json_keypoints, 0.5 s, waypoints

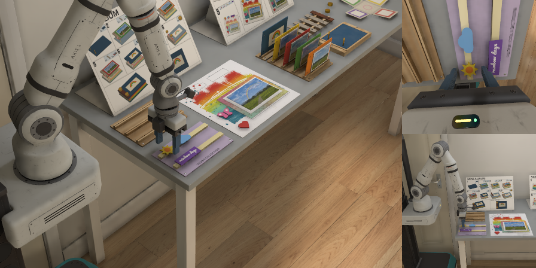R 404 -103 37, 0 0 -100, 4 -100 0, 58. Base. Camera -565 -1176 1286, 55 53 -64, 70 -71 1
{"arm": {"points": [404.1, -103.0, 156.7, 402.2, -63.7, 36.7, 405.3, -142.0, 36.6]}, "base": [0.0, 0.0, 0.000]}

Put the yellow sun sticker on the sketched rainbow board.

{"arm": {"points": [404.3, -104.0, 143.5, 402.6, -64.8, 23.6, 405.7, -143.1, 23.5]}, "base": [0.1, 0.0, 0.000]}
